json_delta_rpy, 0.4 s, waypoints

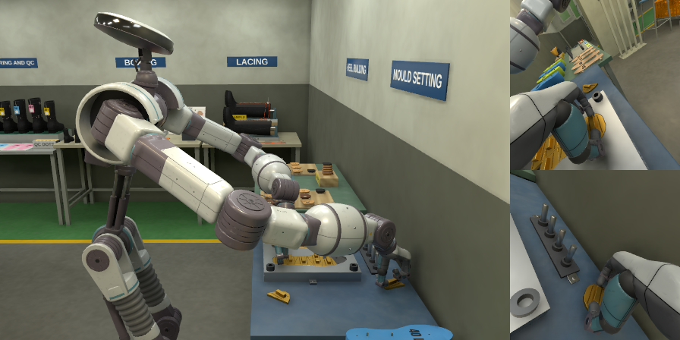R 860 -177 827, 0 0 -100, 85 52 0, 23, tips 24 28 133, 25 88 134, 9 54 93. L 503 -68 853, 0 -4 -100, -1 100 -4, 17, tips 24 -33 133, 26 -83 135, 8 -56 78. Base. Camera 439 -1426 1547, -2 97 -26, 100 1 -1

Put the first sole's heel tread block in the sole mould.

{"right": {"position": {"x": -0.4, "y": 0.0, "z": -2.2}, "rotation": {"roll": 0.3, "pitch": -0.1, "yaw": 0.1}, "grip": 0.14, "thumb": {"thumb_x": 0.0, "thumb_y": 3.6, "thumb_z": 0.1}, "index": {"index_x": 0.1, "index_y": -4.0, "index_z": 1.0}, "middle": {"middle_x": 0.0, "middle_y": -0.3, "middle_z": -0.6}}, "left": {"position": {"x": 0.4, "y": -0.6, "z": -0.6}, "rotation": {"roll": 0.2, "pitch": -0.5, "yaw": -0.2}, "grip": 0.01, "thumb": {"thumb_x": 2.0, "thumb_y": -15.7, "thumb_z": -5.4}, "index": {"index_x": 3.2, "index_y": 15.9, "index_z": -6.7}, "middle": {"middle_x": 0.0, "middle_y": 0.6, "middle_z": 0.6}}, "base": {"forward": -0.1, "left": 0.1, "turn_left": 0.0}}
